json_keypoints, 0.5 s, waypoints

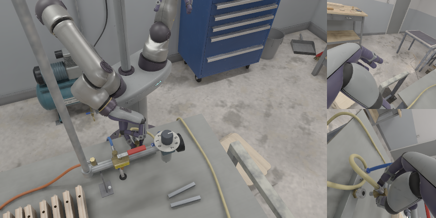R 477 -369 1006, 46 -26 -85, 57 82 7, 0, tips 10 39 136, 24 63 137, 6 32 79, -11 28 71. L 253 42 1262, 55 -52 -66, -68 -74 2, 106, tips 17 12 136, 28 -115 137, 5 -116 138, -18 -116 134. Camera 891 -684 1754, -46 49 -74, 72 69 2
{"right": {"points": [421.2, -337.9, 1108.1, 471.0, -376.8, 1005.6, 482.5, -360.4, 1006.9], "thumb": [9.7, 38.8, 135.5], "index": [23.5, 63.4, 137.4], "middle": [5.5, 32.5, 79.1], "ring": [-11.0, 27.7, 70.5]}, "left": {"points": [187.5, 104.3, 1340.7, 210.9, -4.3, 1263.1, 295.8, 88.3, 1260.8], "thumb": [16.5, 12.1, 135.8], "index": [28.4, -114.9, 137.3], "middle": [5.5, -115.6, 137.8], "ring": [-17.6, -116.1, 133.8]}}

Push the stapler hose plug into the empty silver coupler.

{"right": {"points": [407.1, -324.1, 1109.5, 461.8, -369.8, 1012.4, 475.4, -355.4, 1015.3], "thumb": [11.9, 52.2, 131.2], "index": [22.5, 51.6, 132.8], "middle": [5.5, 31.9, 78.5], "ring": [-10.9, 27.4, 71.0]}, "left": {"points": [187.5, 104.2, 1340.6, 210.9, -4.3, 1263.1, 295.7, 88.3, 1260.8]}}
